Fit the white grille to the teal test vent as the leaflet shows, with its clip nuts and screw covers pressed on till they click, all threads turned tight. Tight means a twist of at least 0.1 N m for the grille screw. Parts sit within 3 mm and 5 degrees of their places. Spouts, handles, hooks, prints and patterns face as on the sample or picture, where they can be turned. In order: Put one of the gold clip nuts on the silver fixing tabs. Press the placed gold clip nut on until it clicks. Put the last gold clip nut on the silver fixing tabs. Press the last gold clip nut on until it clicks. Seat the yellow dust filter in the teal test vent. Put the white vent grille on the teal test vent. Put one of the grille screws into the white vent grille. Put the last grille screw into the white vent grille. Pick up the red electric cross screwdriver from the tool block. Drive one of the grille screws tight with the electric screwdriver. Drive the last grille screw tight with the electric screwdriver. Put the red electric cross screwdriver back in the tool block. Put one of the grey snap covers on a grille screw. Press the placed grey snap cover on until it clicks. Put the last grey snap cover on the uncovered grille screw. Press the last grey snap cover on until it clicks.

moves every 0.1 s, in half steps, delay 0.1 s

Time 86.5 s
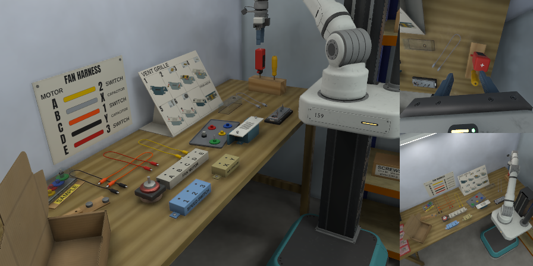C524 R572588723499600498544503590060e594512637

R502524522504522498500
R501508508502508500500
R500498500
hold
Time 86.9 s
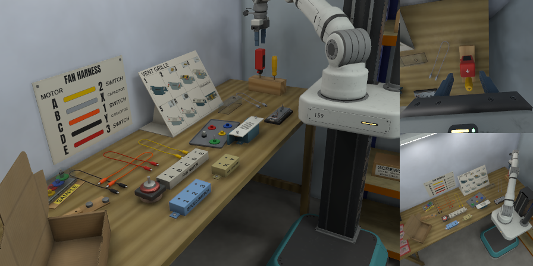C524 R573591731500600500559500581060e594521641

R498500500
R500512502
R502534504500504500500
R502556504
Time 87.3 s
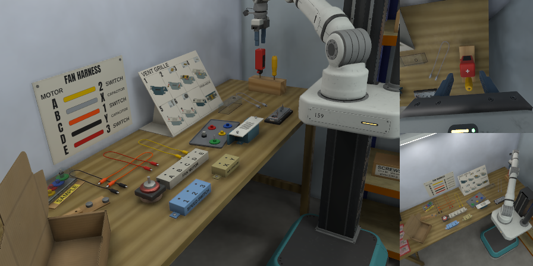C524 R573592731500600500559500581060e594521642

R502568502
R500568498
R500560498
R500544498
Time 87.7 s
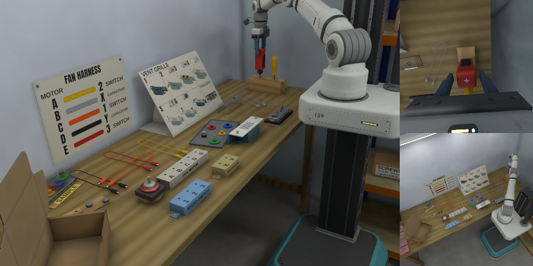C524 R573604731500600500560500580060e594526643

R500522500
R500504500
hold
R500498500500500500460
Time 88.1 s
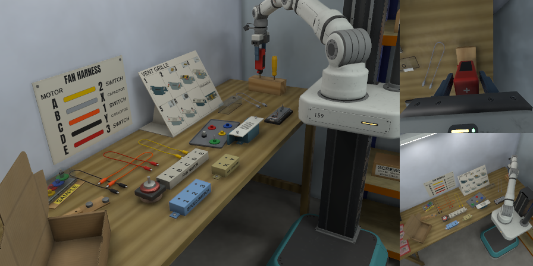C524 R573610731500600500560500580060e593528644

R498498500500500500460
R500500500500500500460
R500500498500500500460
R500500500500500500460
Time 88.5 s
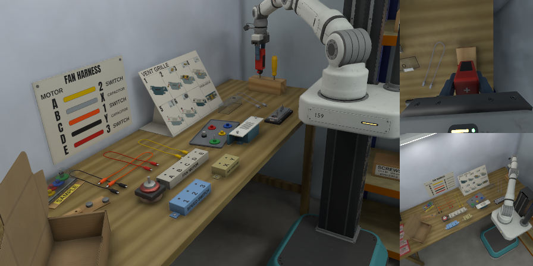C524 R573610732500600500560500580042e593528644

R498500498500500500490
R498500498500500500490
R498500498500500502490
hold
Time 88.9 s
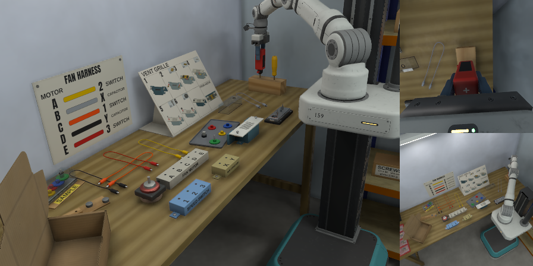C524 R573610731501600501560499580042e593528644

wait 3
R498472500
R498442500
R500410500
R500402496
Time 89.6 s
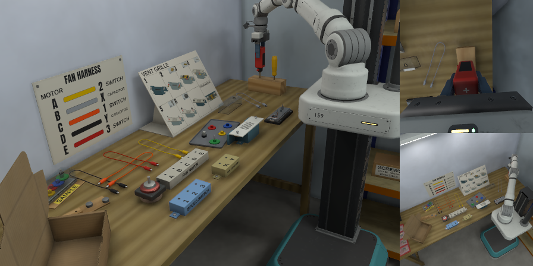C524 R573605732500600500560500580042e594526643

R497400484
R491410463
R484438426
R479468392500498498500
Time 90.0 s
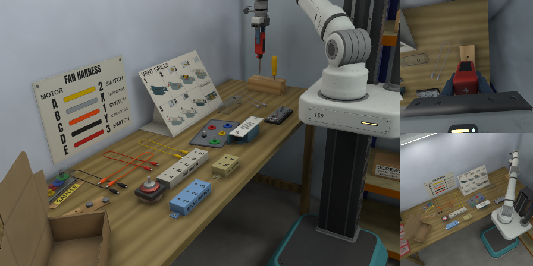C524 R572587728499600500560500580042e594515639

R477486370
R475490363498498500500
R475492363
R475494363498498500500
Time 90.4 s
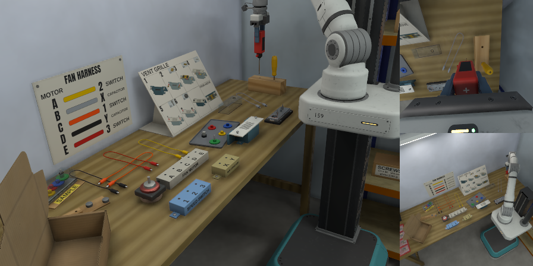C524 R568583704500600501559499580042e594492621

R473494363
R473496363
R475498365
R475500365498498500500
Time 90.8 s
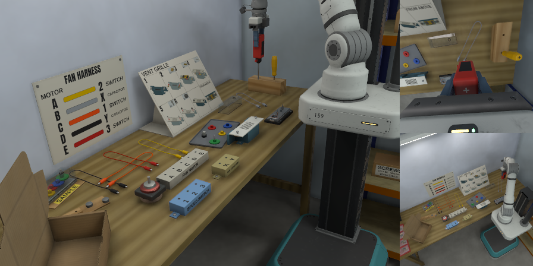C524 R563582677500600501559499581042e594478603

R473502363
R473504363
R473506365500498500500
R475506365
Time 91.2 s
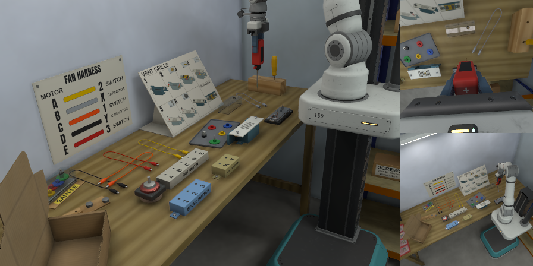C524 R558583649500600500558499582042e595469586

R473508365498498500500
R473508365
R475510369498498500500
R476514380
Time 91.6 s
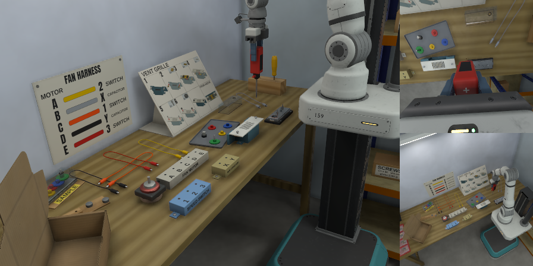C524 R552585622501600501557499582042e598465571

R483528412
R488540453
R493532483
hold
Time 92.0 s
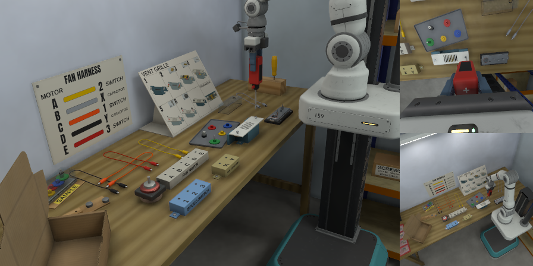C524 R549591604500600501556499583042e598464566

hold
hold
R500498502
hold
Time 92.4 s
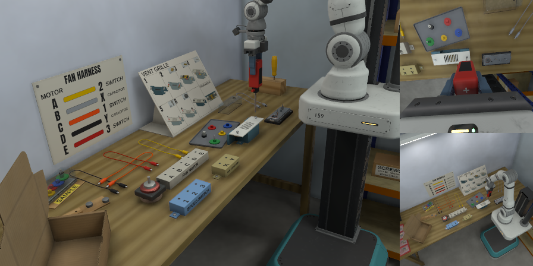C524 R549593603500600500556500583042e597464566

R502500500
R504514500
R506526500
R504528498
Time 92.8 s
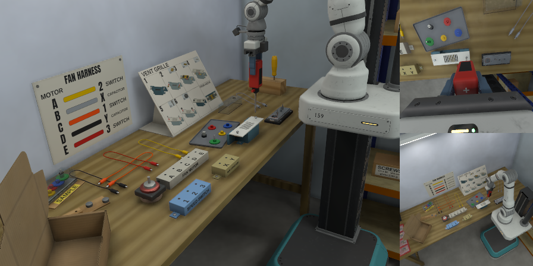C524 R549594603500600500556500583042e596464567

R502520498
R500516498
R502514500
R502516500
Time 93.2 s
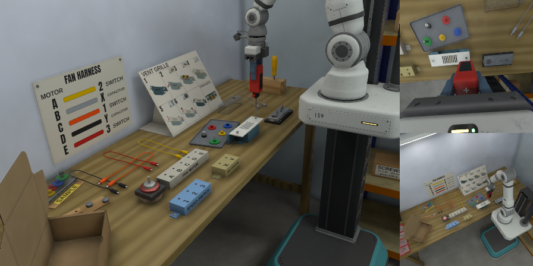C524 R550598603500600500556500583042e593465569

R500518500
hold
hold
hold
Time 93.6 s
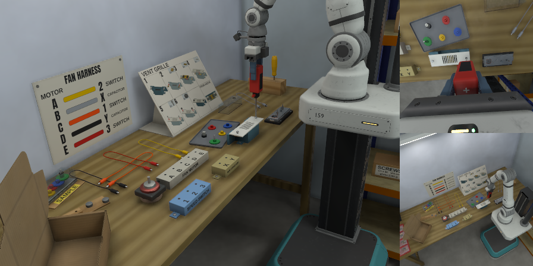C524 R550598603500600500556500583042e593465570

hold
hold
hold
hold
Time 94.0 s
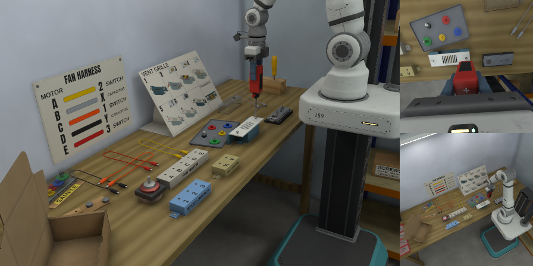C524 R550598603500600500556500583042e593466570

R502516500
hold
R502516498
R500516498
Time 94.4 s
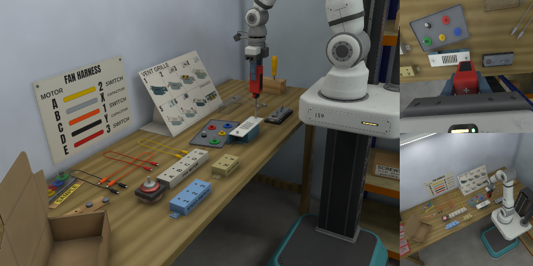C524 R550599603500600500556500583042e593466570

hold
R500516500
hold
hold
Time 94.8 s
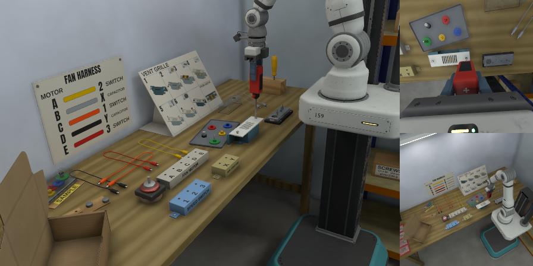C524 R550599603500600500556500583042e592466570

hold
hold
hold
R502514500
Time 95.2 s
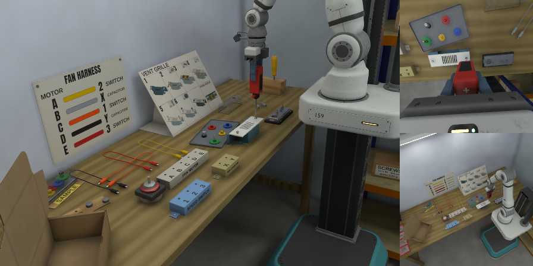C524 R550599603500600500556500583042e592466570

hold
R502514498
R500514498
hold
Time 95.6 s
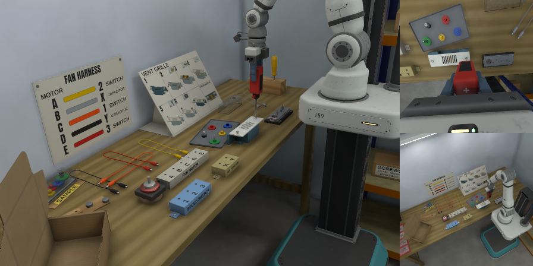C524 R550599603500600500556500583042e592466570

R500514500
R502512500
hold
hold
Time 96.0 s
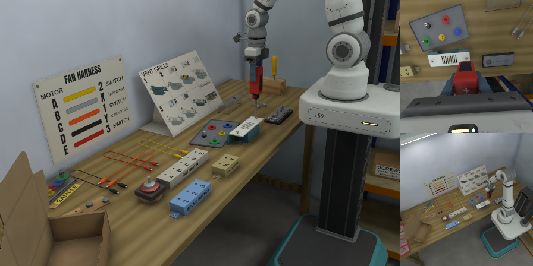C524 R550600603500600500556500583042e592466570

hold
hold
hold
R502512498500504500500
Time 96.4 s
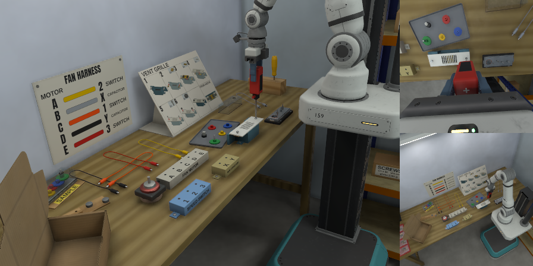C524 R550600604500600500555500584042e592466570

hold
hold
hold
R500506498500500500500
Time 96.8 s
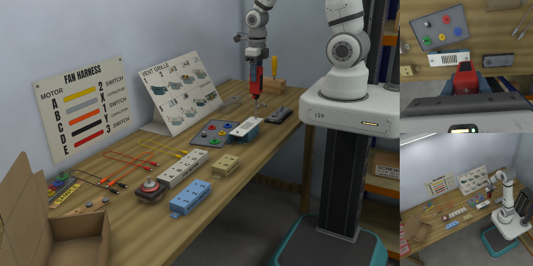C524 R550600603500600500555500584042e592466570

R500500500500498498500
R500498500
R500494500
R502484500500500500500
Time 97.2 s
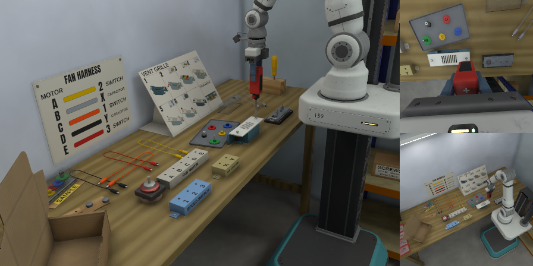C524 R550600603500600500554500584042e592466570

R500474496
R489460483
R477456466500502500500
R460464445
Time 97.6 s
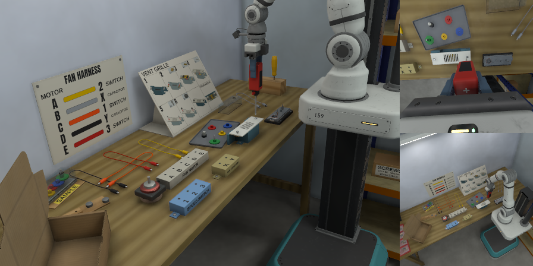C524 R548594601500600500554499584042e595465567

R450482428
R443494417498502500500
R443498417
R443500417
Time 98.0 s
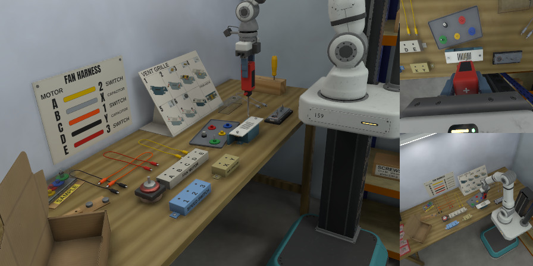C524 R538591587501600500556499583042e596464562

R446504421500502502500
R455510434
R470512453
R484510475
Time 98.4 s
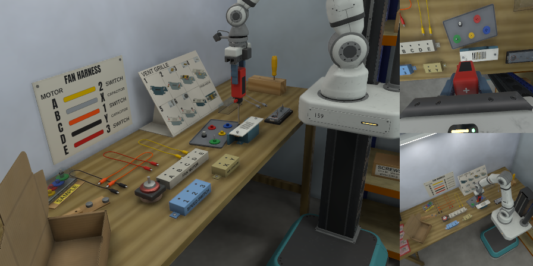C524 R528592573500600501556499583042e590465558

hold
hold
hold
hold
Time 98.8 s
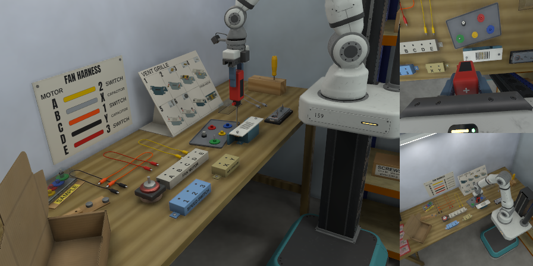C524 R527593571500600500556500583042e588466558

R502512500
R504526500
R504528500
R502520500
R500516500
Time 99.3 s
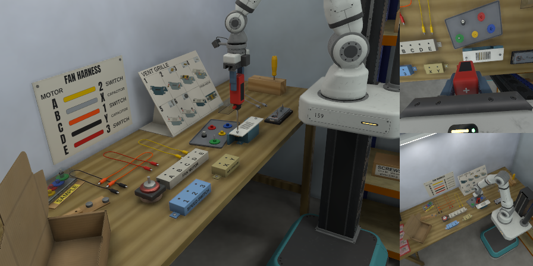C524 R528597571500600500556500583042e584467559

R502516500
R500514500
R500516500
hold
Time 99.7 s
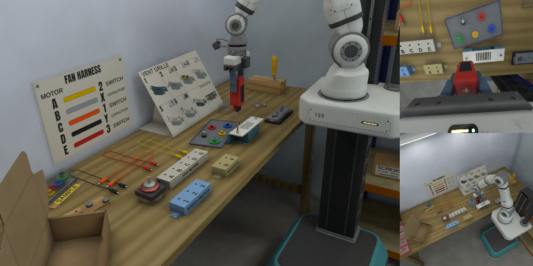C524 R528598571500600500556500583042e583467559

hold
R502516500
hold
hold
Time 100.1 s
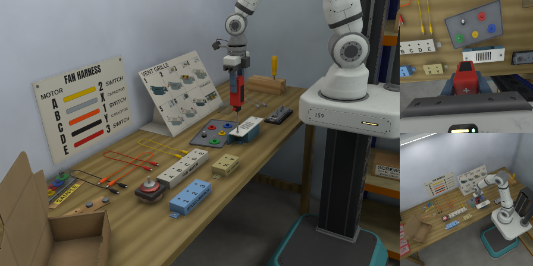C524 R527598571500600500556500583042e583467559

R500516500
hold
hold
R502516500
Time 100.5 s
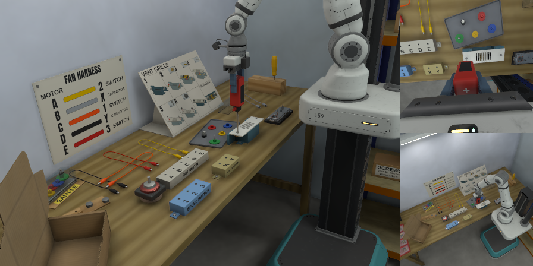C524 R527599571500600500556500583042e583467559

hold
hold
hold
hold
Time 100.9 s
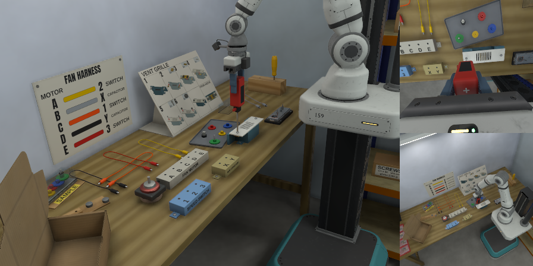C524 R528599571499600500556500583042e583467559

hold
R500514500
hold
R500514500
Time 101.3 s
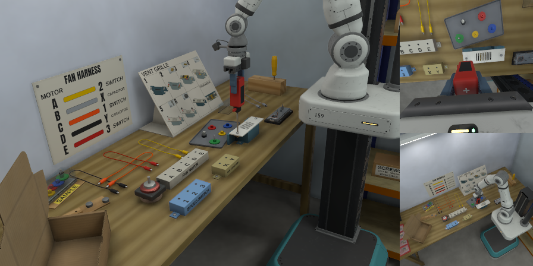C524 R528599571500600500556500583042e582467559

hold
R502514500
hold
hold
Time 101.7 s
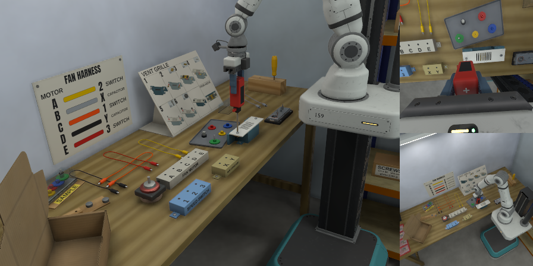C524 R528599571500600500556500583042e582467559

R500514500
hold
R500514500500506500490
R500514500500506500490
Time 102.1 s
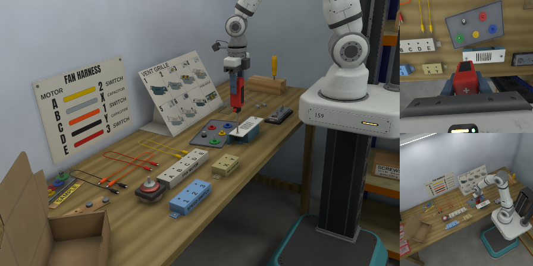C524 R528599571500600500554500584043e582467559

R500514500500506500490
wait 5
R500506500500502500500
R500500500500500500500
R500496500
R502492500
R502482500
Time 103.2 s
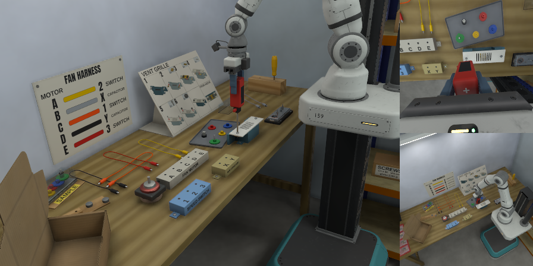C524 R528599571500600500554500584043e582467559

R502466502
R505436516
R513422539
R522444578500502500500
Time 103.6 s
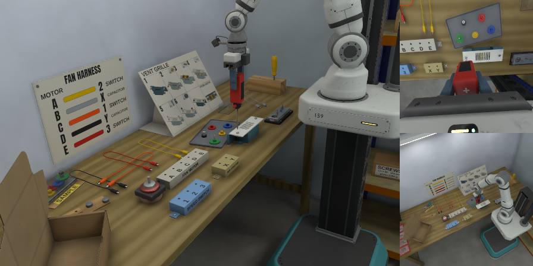C524 R528593572500600500554500584043e588465558

R529470613
R537488634500502498500
R541492640
R541492640502502498500
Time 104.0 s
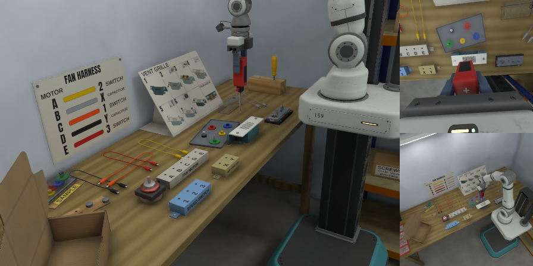C524 R533585591500600499555501583043e595464562

R541494640
R541494640
R541496640500502500500
R539496640
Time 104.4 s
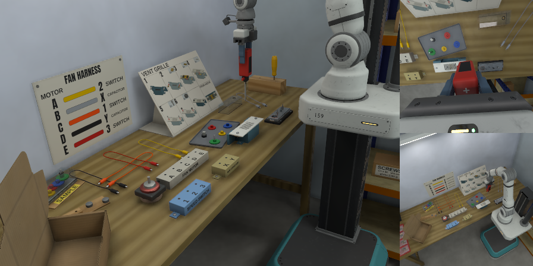C524 R541584619500600500556500583043e594466572

R539496640502502498500
R539498640502502498500
R541500640
R541502640
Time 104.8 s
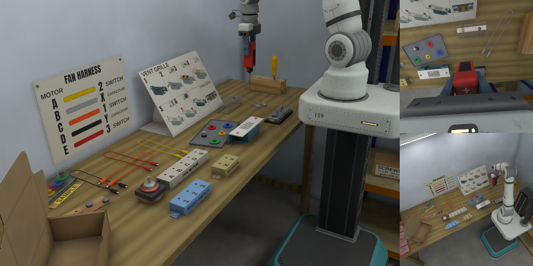C524 R549583647500600500558500582043e592470586

R541502640502502500500
R539504640
R539504640502502500500
R539506640
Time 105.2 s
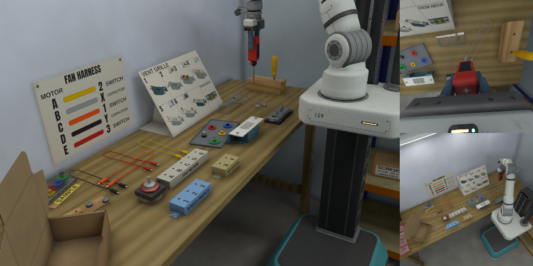C524 R557583675500600500559500581043e591478603

R539506640502502500500
R539508640
R539508638500502500500
R537508634
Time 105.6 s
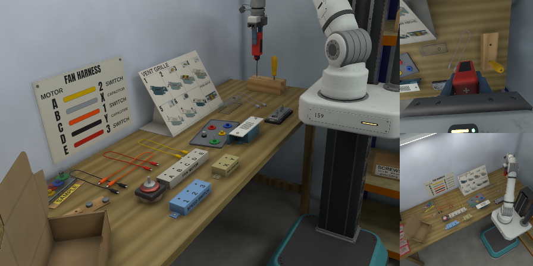C524 R565584703500600500560500580043e592492621

R534508625502502498500
R524520594
R517530562502502500500
R506524529
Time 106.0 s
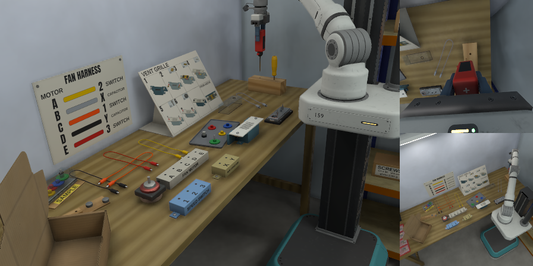C524 R573586727501600500561500579043e594515638

R501510510
hold
hold
R500498498
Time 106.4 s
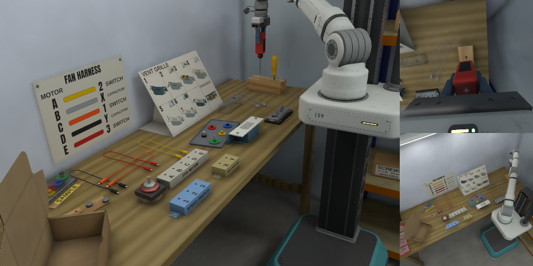C524 R573589731500600500561500579043e594521641

hold
hold
R498514498
R496528498
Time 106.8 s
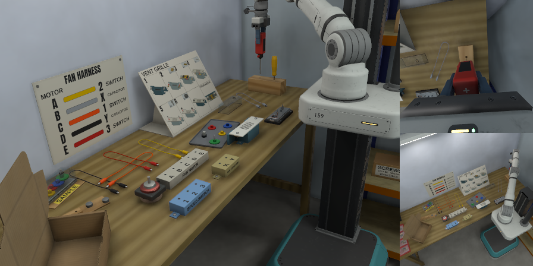C524 R573589731500600500561500579043e594521641

R496534498
R498524500
R500514498
hold
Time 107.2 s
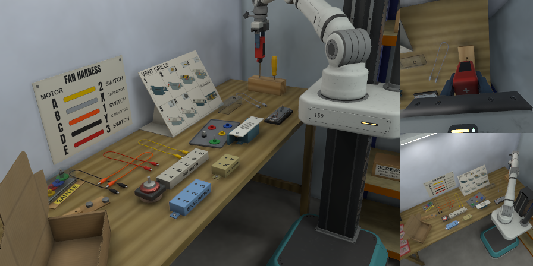C524 R573595731500600500561500579043e594522642

hold
hold
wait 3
R500494498
hold
